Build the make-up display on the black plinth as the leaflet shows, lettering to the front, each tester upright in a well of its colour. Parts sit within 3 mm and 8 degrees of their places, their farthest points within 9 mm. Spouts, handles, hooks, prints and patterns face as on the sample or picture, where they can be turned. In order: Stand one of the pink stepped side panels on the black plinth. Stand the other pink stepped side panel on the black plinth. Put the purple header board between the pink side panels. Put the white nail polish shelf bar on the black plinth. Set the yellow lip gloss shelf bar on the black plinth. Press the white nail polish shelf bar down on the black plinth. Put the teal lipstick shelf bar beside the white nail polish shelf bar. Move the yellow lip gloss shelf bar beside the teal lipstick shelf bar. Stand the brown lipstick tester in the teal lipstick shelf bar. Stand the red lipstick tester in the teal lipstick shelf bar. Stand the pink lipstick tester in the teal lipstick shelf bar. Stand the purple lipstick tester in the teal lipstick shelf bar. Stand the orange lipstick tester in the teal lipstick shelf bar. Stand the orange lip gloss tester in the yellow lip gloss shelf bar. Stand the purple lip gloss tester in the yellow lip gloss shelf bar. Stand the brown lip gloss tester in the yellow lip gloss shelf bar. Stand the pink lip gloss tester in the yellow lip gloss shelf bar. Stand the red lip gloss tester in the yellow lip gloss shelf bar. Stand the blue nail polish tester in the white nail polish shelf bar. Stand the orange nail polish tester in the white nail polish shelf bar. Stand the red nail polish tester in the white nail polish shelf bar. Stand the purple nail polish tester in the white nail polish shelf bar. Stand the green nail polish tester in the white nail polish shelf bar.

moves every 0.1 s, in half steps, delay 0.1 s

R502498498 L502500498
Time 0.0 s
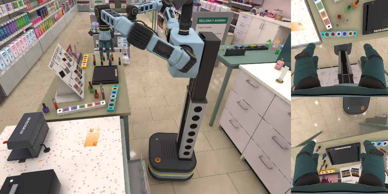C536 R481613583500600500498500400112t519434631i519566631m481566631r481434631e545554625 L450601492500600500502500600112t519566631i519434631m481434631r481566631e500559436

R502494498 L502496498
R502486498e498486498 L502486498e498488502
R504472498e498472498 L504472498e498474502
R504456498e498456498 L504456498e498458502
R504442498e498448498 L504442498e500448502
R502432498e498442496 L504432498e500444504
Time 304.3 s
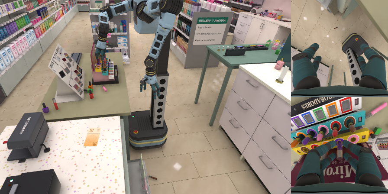C536 R420636560476597502491499400020t518482631i519518631m481519631r481481631e425573634 L515662481500600500424500565099t518558631i519442631m481443631r481558631e535533481

R502484502r500499500
R504468504t500495500i500505500m500505500r500495500
R508450508494506496500t500494500i500506500m500506500r500494500
R517442515488512492500e485478529
R521444531480522487500e482490555
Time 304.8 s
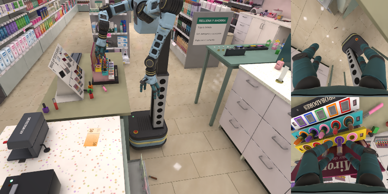C536 R421631560476597500489498401032t518476631i519524632m481524631r481476631e425571635 L515662480500600500424500565099t518558631i519442631m481443631r481558631e535533481

R526452547473526485500e481498577
R522462561471530481500
R518472569471532479500
R515480574471532477500
R511488576473532475500
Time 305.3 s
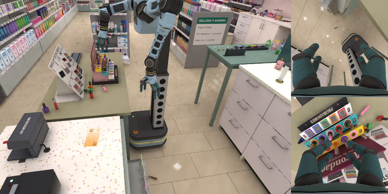C536 R425622569487598486470482406035t518474631i519526632m481526631r481474631e421571651 L515662481500600500424500565099t518558631i519442631m481443631r481558631e535533481

R509492578473532475500
R509494578475532473500
R509498578475532473500
R509502578477532471500
R507506578477530471500
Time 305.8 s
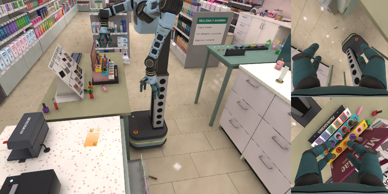C536 R427621586500594467443473422036t518474631i519526632m481526631r481474631e427577680 L515662481500600500424500565099t518558631i519442631m481443631r481558631e535533481

R507508578479530469500
R507510578479530467500
R507514576479530467500
R509518576481528465500
R507520574481526465500
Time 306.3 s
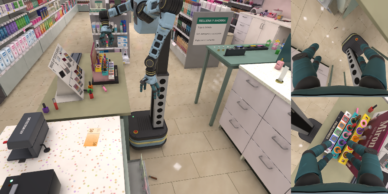C536 R428623599511588453425477439036t518474631i519526632m481526631r481474631e437577698 L515662481500600500424500565099t518558631i519442631m481443631r481558631e535533481

R507522574483526465500
R506522572483526465500
R506522570483524465500
R506520566485522467500
R506516554489518472500
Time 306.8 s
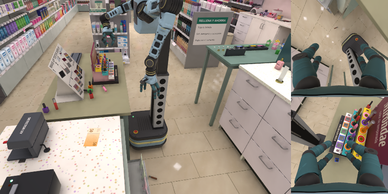C536 R430627613522576439411491456036t518474631i519526632m481526631r481474631e452573713 L515662481500600500424500565099t518558631i519442631m481443631r481558631e535533481

R503512538491512480500
R503506522496508488500
hold
hold
hold
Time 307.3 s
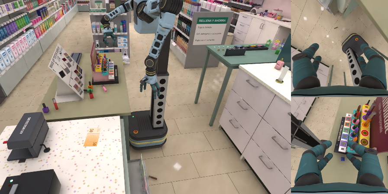C536 R430629619526571434407499463036t518474631i519526632m481526631r481474631e458570717 L515662481500600500424500565099t518558631i519442631m481443631r481558631e535533481

hold
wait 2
B493501500
B482503500
R506498502 B469506500
B458509501
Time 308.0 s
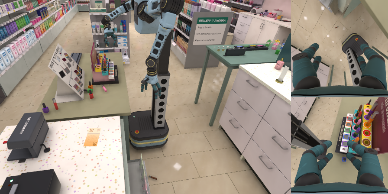C536 R434629620526570434407500463036t518474631i519526632m481526631r481474631e461570717 L518662481501600500424501565099t518558631i519442631m481443631r481558631e539533481

B449510501
B443511501
B439512500
B439512500
B442511500
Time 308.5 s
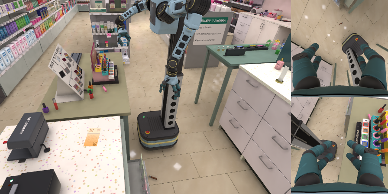C536 R465629619526571434407500463036t518474631i519526632m481526631r481474631e489570716 L550662480500600500423500564099t518558631i519442631m481443631r481558631e567533481

B447510501
B454509501
B464507501
B477505500
B489503500
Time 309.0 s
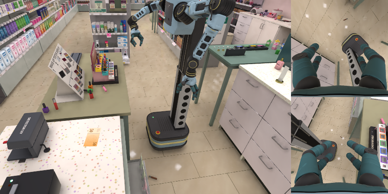C536 R491628618526571434407499463036t518474631i519526632m481526631r481474631e516570716 L577662480500600500423500564099t518558631i519442631m481443631r481558631e594533480

B498504504
B501510513
B501519524
B500528534
B499536544
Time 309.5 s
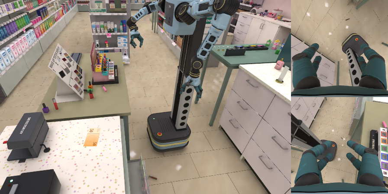C536 R490629610530570435409500458036t518474631i519526632m481526631r481474631e515570709 L582661476501600500420501560099t518558631i519442631m481443631r481558631e602533477

L510504492500500502500 B498543553
B497550561
B497555567
B497558572
B497560575
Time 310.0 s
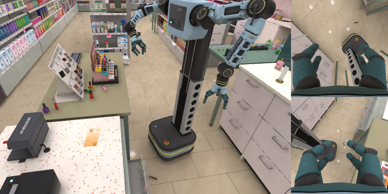C536 R499629565543571444420500439036t518474631i519526632m481526631r481474631e501570671 L618662454500600500409500542099t518558631i519442631m481443631r481558631e634533462

B497562577
B497562577
B497561575
B497559572
B497555568
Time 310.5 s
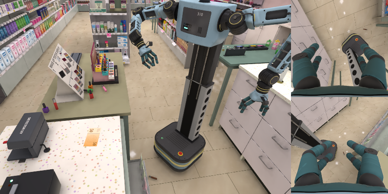C536 R522629513557571458441500419036t518474631i519526632m481526631r481474631e494570616 L667662440500600500401500514099t518558631i519442631m481443631r481558631e680533452

B497550562
L498498506 B498544555
B499537546
B500530537
B500522527
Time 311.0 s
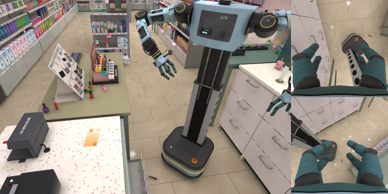C536 R548629480564571471459500409036t518474631i519526632m481526631r481474631e499570573 L706662439500600500400500493099t518558631i519442631m481443631r481558631e717533454

B500513516
hold
hold
hold
hold
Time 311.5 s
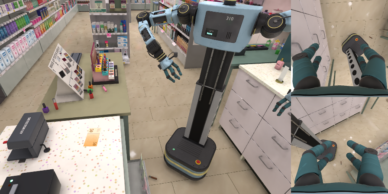C536 R553629475565571473462500407036t518474631i519526632m481526631r481474631e502570562 L712662440500600500401500489099t518558631i519442631m481443631r481558631e726533456

hold
hold
hold
hold
hold
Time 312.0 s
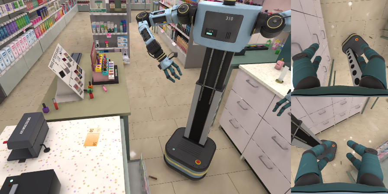C536 R554629475565571473462500407036t518474631i519526632m481526631r481474631e502570562 L713662440500600500401500489099t518558631i519442631m481443631r481558631e726533456

hold
L496500500
L484502497498496506500
L464504491498488514500
L435506482497480524500
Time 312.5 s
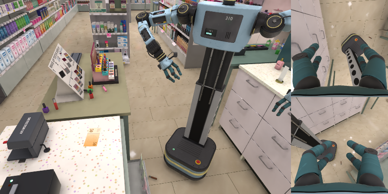C536 R553629475565571473462500407036t518474631i519526632m481526631r481474631e502570562 L711662440499600500401499488099t518558631i519442631m481443631r481558631e726534455

L407504471495472534500e504522492
L378500458496464544500e504530488
L354492445494456552500
L335480428494446560500
L321466412494438568500
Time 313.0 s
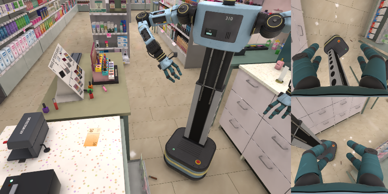C536 R553629475565571473462500407036t518474631i519526632m481526631r481474631e502570562 L688662432473596493410472466099t518558631i519442631m481443631r481558631e727538453

L314448396495430574500
Re502500500 L316432382497422578500e493552466
L325418372501414578500e489558462
L343408365505408576500e485556459
L363406367510406572500
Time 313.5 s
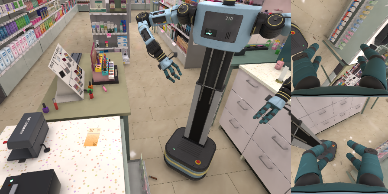C536 R553629475565571473462500407036t518474631i519526632m481526631r481474631e502570562 L651650408438572468463437432099t518558631i519442631m481442631r481558631e726548447

L388410374518404567500
L408422389528404559500
L427438408538404551500
L438456436547408540500
L447474468555416530500
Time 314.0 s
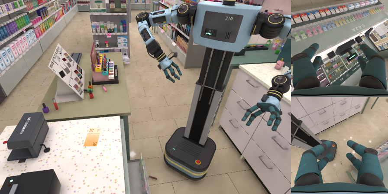C536 R553629475565571473462500407036t518474631i519526632m481526631r481474631e502570562 L629633382447555435546454424099t518558631i519442631m481442631r481558631e718559435

L452488502561426518500e446524442
L455498534566436508500
L458500561570448498500
L463500585570460490500
L468494603569470484500
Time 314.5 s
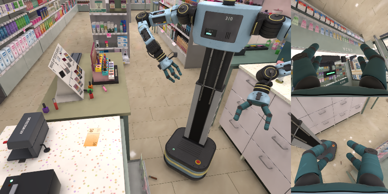C536 R553629475565571473462500407036t518474631i519526632m481526631r481474631e502570562 L621632386469577444578487439099t518558631i519442631m481442631r481558631e710562426

L476486613565480480500e445494460
L482478617561488478500e449488464
L492472614555494476500e455486470
L498470606549500476500e455486474
L503468592541502477500
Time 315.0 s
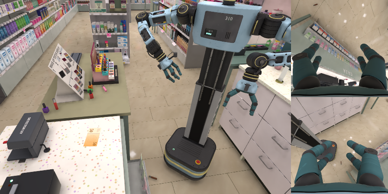C536 R553629475565571473462500407036t518474631i519526632m481526631r481474631e502570562 L617629409487597479585500447099t518558631i519442631m481442631r481558631e700561418

L505472576533504479500
L506476558525504483500
L505484540518504489500
L505490522
hold
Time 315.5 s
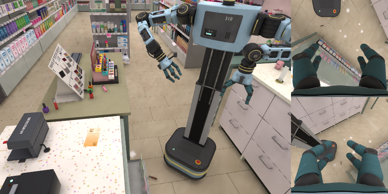C536 R553629475565571473462500407036t518474631i519526632m481526631r481474631e502570562 L618624423499600499583500445099t518558631i519442631m481442631r481558631e694560415

hold
hold
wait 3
L504500500
hold
hold
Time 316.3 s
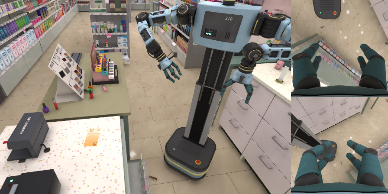C536 R553629475565571473462500407036t518474631i519526632m481526631r481474631e502570562 L618624423500600500583500444099t518558631i519442631m481442631r481558631e693560415

hold
hold
R502502502 L500502502
R502506502 L502508502
R502514502e500514498 L502514502e498514498
R502522502e500524498 L502522502e498524498
